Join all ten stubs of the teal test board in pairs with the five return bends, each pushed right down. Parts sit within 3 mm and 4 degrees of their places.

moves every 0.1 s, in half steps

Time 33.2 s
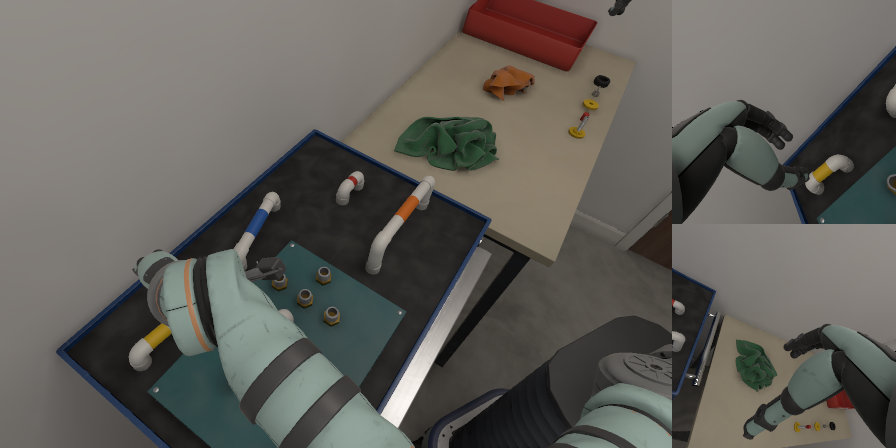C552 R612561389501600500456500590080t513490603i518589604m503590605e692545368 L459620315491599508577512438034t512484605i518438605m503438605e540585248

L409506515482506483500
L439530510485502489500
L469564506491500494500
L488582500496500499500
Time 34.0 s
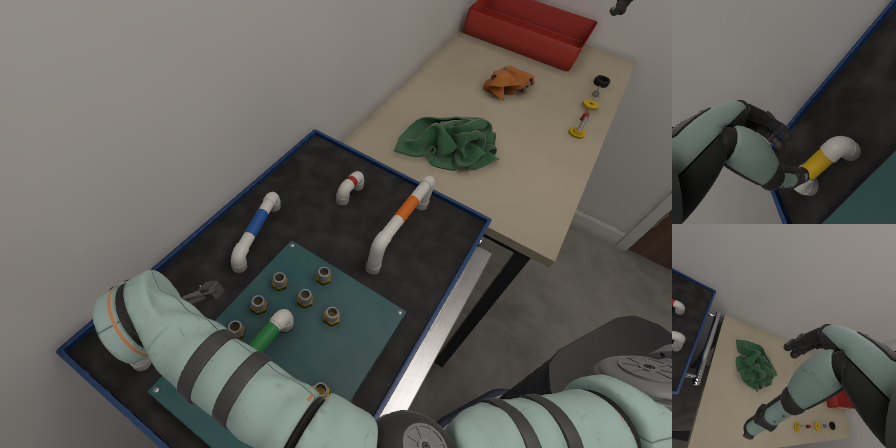C552 R613560389501600500456500590080t513490603i518589604m503590605e693545368 L446644316500600500576500435034t512484605i518438605m503438605e528602266

hold
hold
L504494497
hold
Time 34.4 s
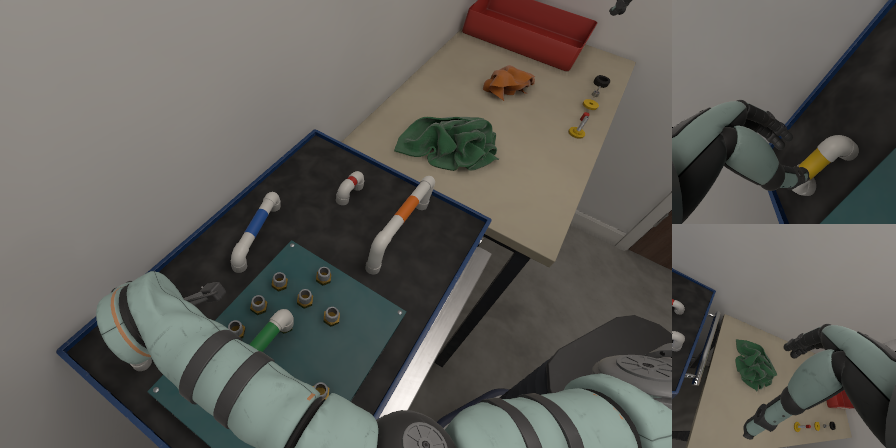C552 R613561389501600500456500590080t513490603i518589604m503590605e693545368 L446645317500600500576500435034t512484605i518438605m503438605e528602265

L504502497
L504514499
L504526499500498500500
L504540497
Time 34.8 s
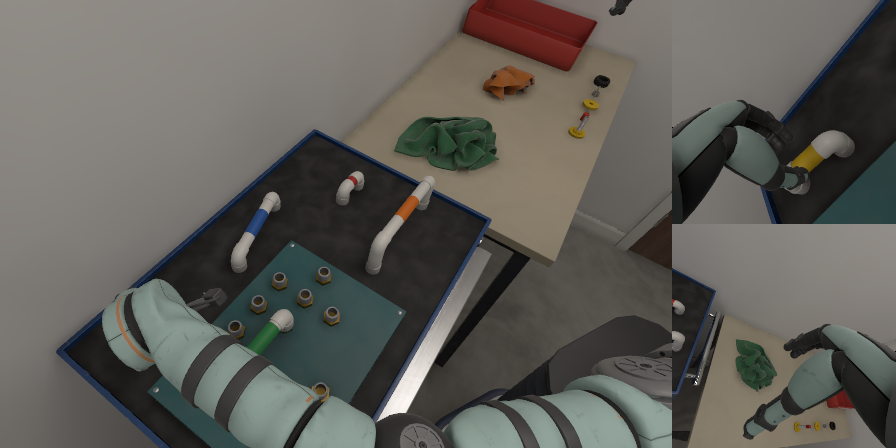C552 R613561389501600500456500590080t513490603i518589604m503590605e693545368 L446650317500600500577500436034t512484605i518438605m503438605e527603265

L504540497
L502532498
L502518500
L504504499
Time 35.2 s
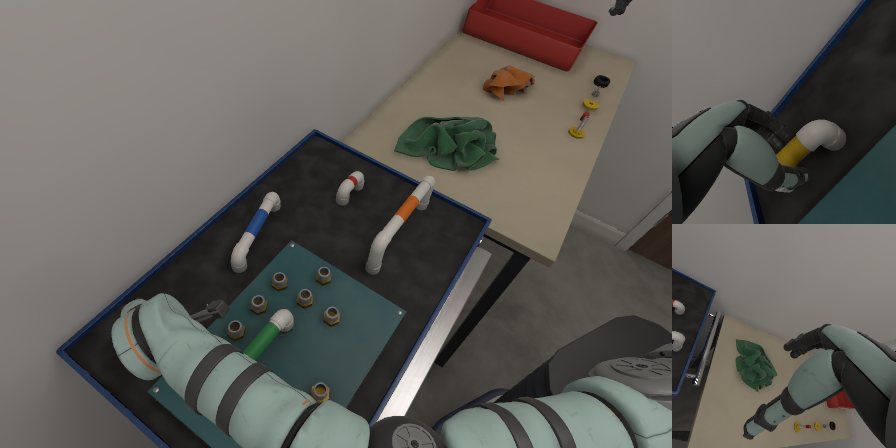C552 R613561389501600500456500590080t513490603i518589604m503590605e693545368 L446657316500600500577500436034t512484605i518438605m503438605e527605265

hold
hold
L504496499
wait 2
L504496501
hold
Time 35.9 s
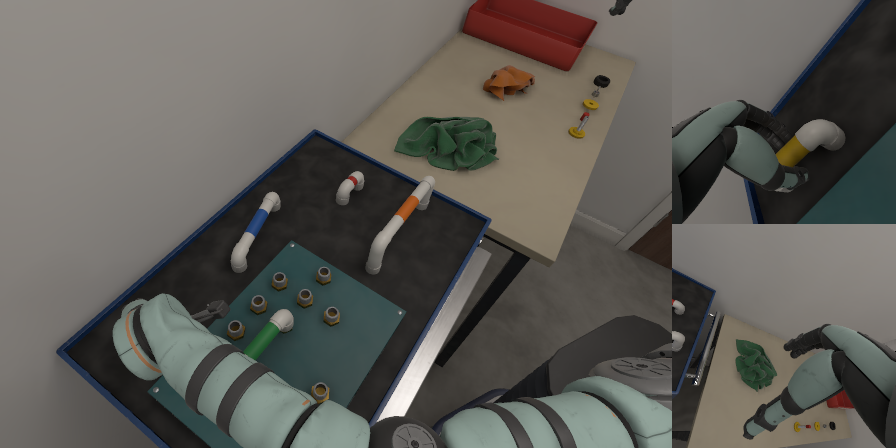C552 R613561389501600500456500590080t513490603i518589604m503590605e693545368 L446657317500600500577500436034t512484605i518438605m503438605e527605265

L504496499
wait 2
Lt500493500i500506500m500505500
Li500510500
Li500505500m500506500
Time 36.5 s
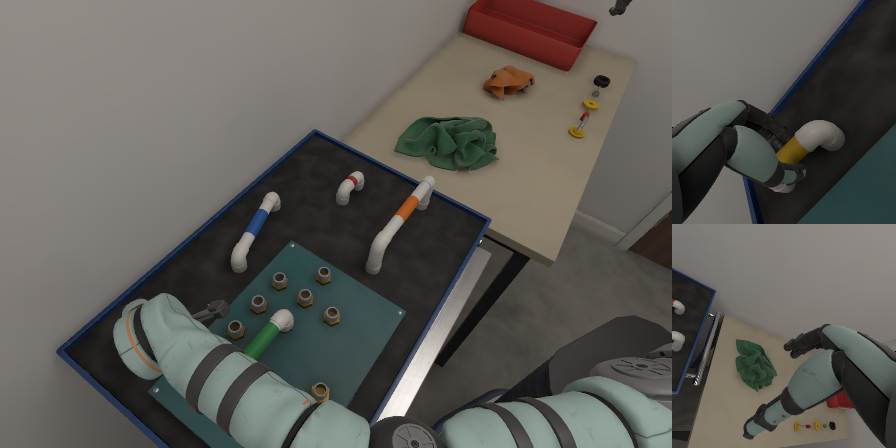C552 R613561389501600500456500590080t513490603i518589604m503590605e693545368 L446657317500600500577500436023t512479605i518444606m503442606e527605265

Lt500494500i500506500m500506500
Lt500497500i500501500m500503500
Lt501496499i500504499m500501499
Lt501495498i499505499
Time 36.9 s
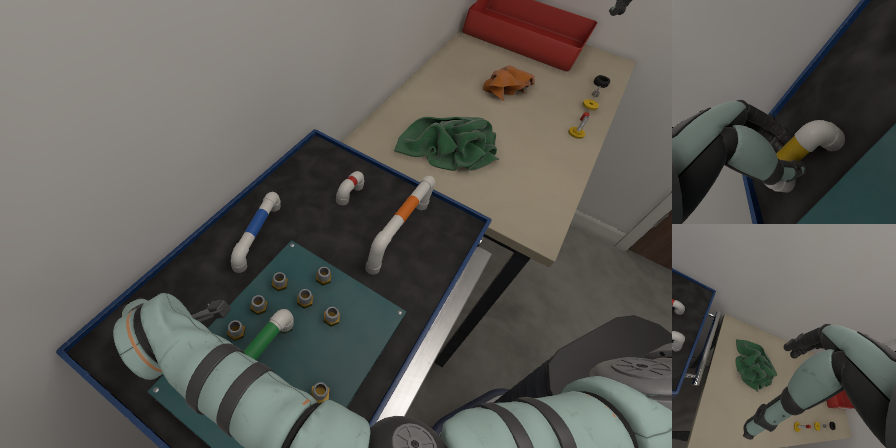C552 R613561389501600500456500590080t513490603i518589604m503590605e693545368 L446657317500600500577500436018t513477605i518446605m503445605e527605265

Lt501493498i499506499m500503499
L504490499
L504480499
L504460499m500502500
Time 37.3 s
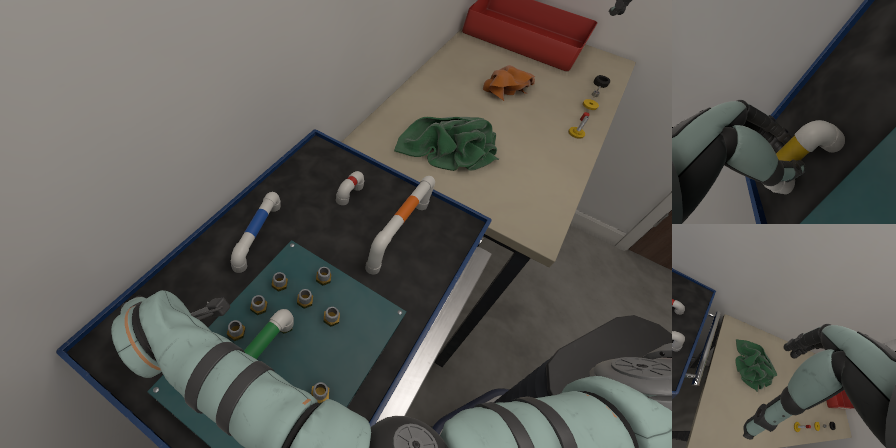C552 R613561389501600500456500590080t513490603i518589604m503590605e693545368 L446655317500600500577500436017t513476604i517447606m503446605e527605265

L508436500500498500500
L521416504500492500500
L538402508500486500500
L562406516500478500500
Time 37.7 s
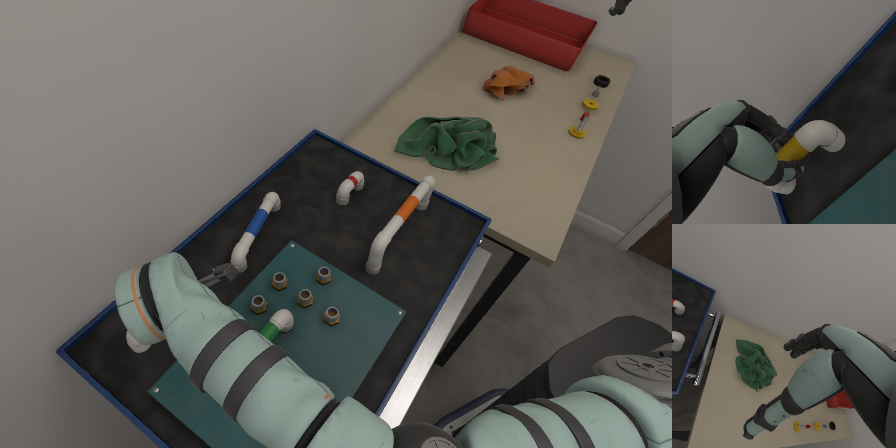C552 R613561389501600500456500590080t513490603i518589604m503590605e693545368 L452637318500600500582500442017t513476604i517447606m503446606e529598262

L586426523500468500500
L604452528500462500500
L613476532500458500500
L617490533500456500500
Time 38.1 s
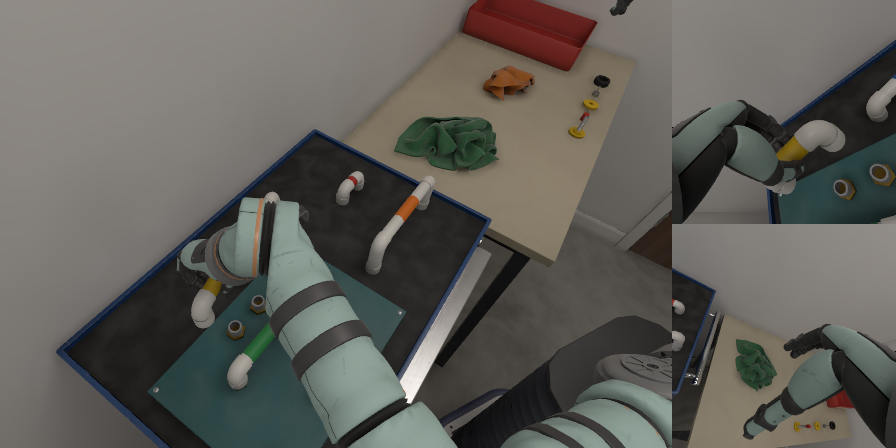C552 R613561389501600500457500590080t513490603i518589604m503590605e693545368 L474628325499600500595501469017t513476604i517447606m503446606e535589254

L617496533502456498500
L615502534502458498500
L613508534500458498500
L604516530500462498500t500494499
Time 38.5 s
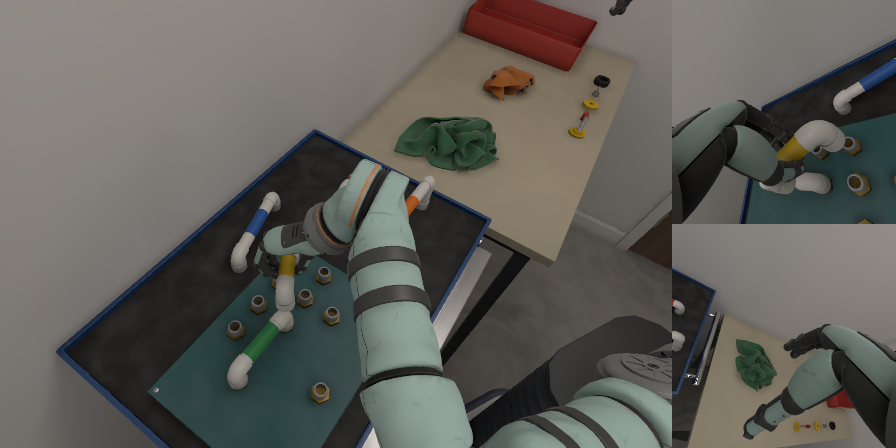C552 R613561389501600500457500590080t513490603i518589604m503590605e693545368 L498630333499600500600501500017t513476604i517447606m503446606e534591257

L591528526500468498500e474530550
L571542520500474498500
L550554514500482498500
L530552506499490496500
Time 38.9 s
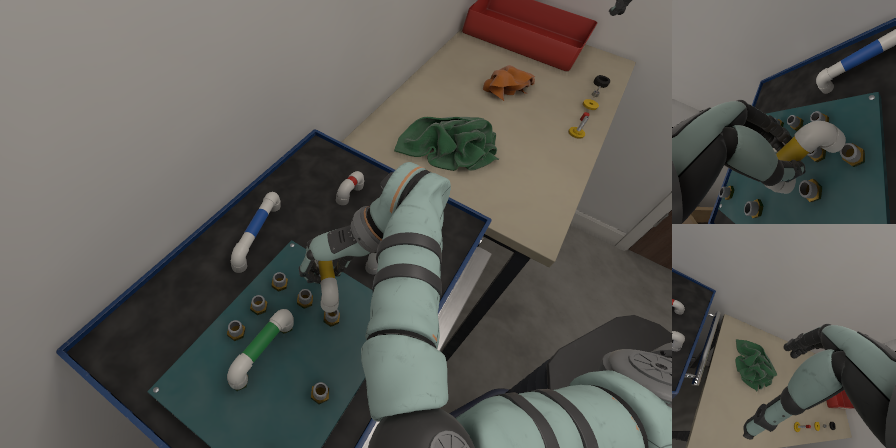C552 R613561389501600500456500590080t513490603i518589604m503590605e693545368 L510638336499600500599501517017t512476605i517447606m503446606e529596265

L515538501
L506522499
hold
hold
hold
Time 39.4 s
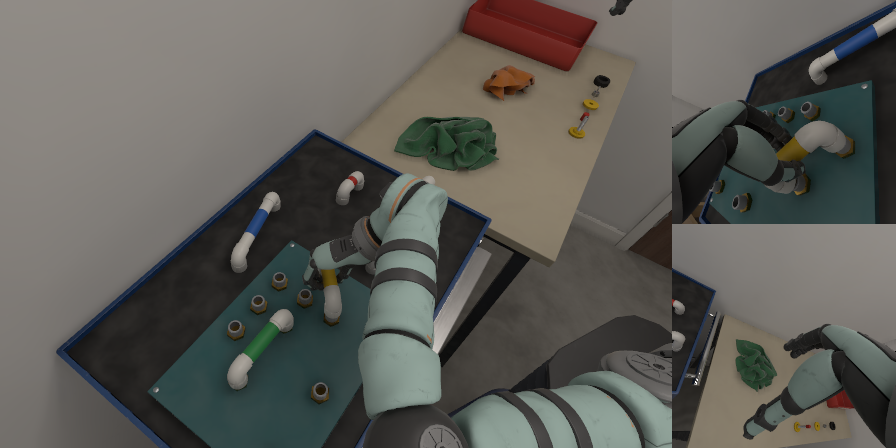C552 R613561389501600500456500590080t513490603i518589604m503590605e693545368 L512644337500600500598500518017t512476605i517447606m503446606e528598266

L504500501501500504500
L504502501501498506500
L504504499
L504506499
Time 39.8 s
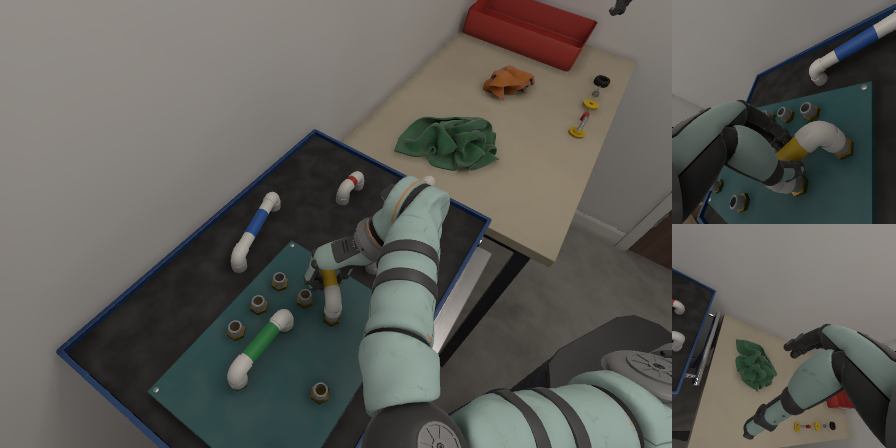C552 R613561389501600500456500590080t513490603i518589604m503590605e693545368 L512645337498600501598502519017t512476605i517447606m503446606e528598267

L504508499
L504508499
L504510499
L502512500
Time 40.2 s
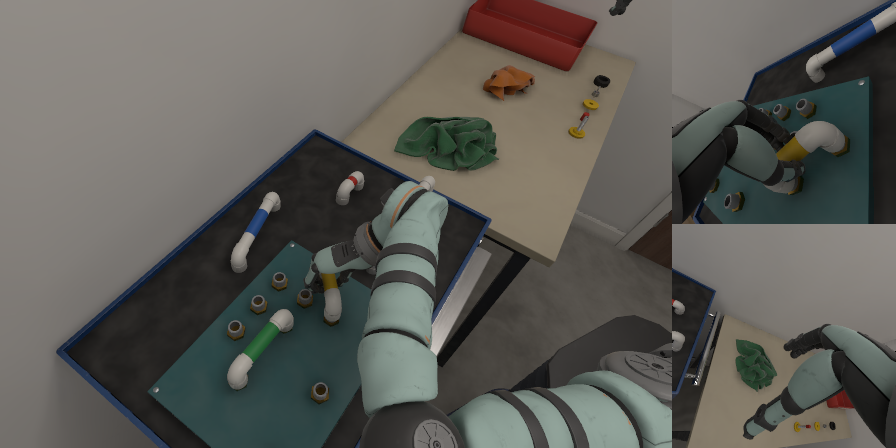C552 R613561389501600500456500590080t513490603i518589604m503590605e693545368 L512648337498600501598502519017t512476605i517447606m503446606e528599267

L502512500
L504510497
hold
hold
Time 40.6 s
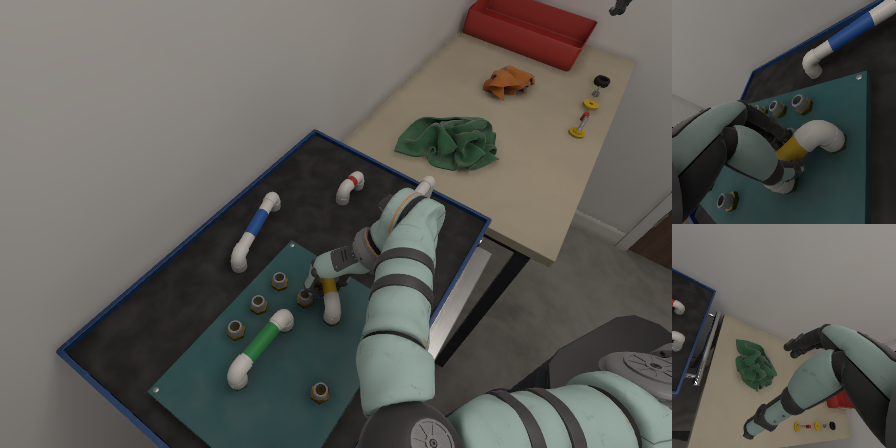C552 R613561389501600500456500590080t513490603i518589604m503590605e693545368 L512651337498600501598502519017t512476605i517447606m503446606e528600267

L502498500
hold
Lt500496499i500504499m500501499
Lt500499500i500501500m500501500
Lt500501500i500499500m500499500
Lt500501500i500498500m500498500
Lt500502500i500498500m500497500
Lt500503500i500497500m500497500
Lt500506500i500493500m500495500
Lt501506500i500492500m500494500
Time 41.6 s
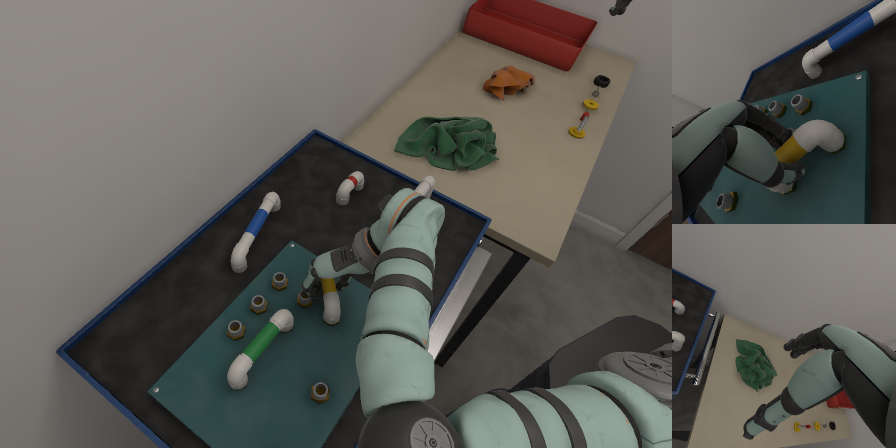C552 R613561389501600500456500590080t513490603i518589604m503590605e693545368 L512651337498600501598502519025t512480605i517443606m503442605e528600267

hold
hold
Li500500499
hold
L504494499
